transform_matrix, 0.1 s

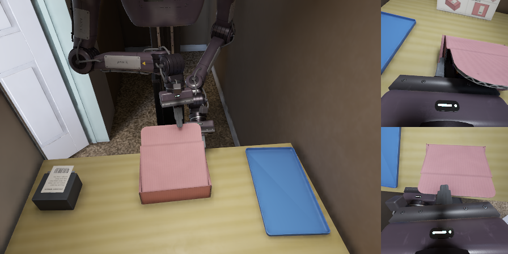R 362 26 220, 40 6 -91, 15 -99 0, 0. L 410 106 105, 85 1 -53, 5 -100 5, 3. Base. Camera 1013 -13 824, -72 9 -69, 11 99 1
right matrix: 0.905 0.148 0.400 0.362 0.135 -0.989 0.060 0.026 0.404 -0.001 -0.915 0.220; gripper: 0.000
left matrix: 0.529 0.046 0.848 0.410 0.069 -0.998 0.010 0.106 0.846 0.053 -0.530 0.105; gripper: 0.003
base: 0.000 0.000 0.000

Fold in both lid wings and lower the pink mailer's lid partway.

left matrix: 0.528 0.046 0.848 0.410 0.073 -0.997 0.009 0.106 0.846 0.057 -0.530 0.104; gripper: 0.021
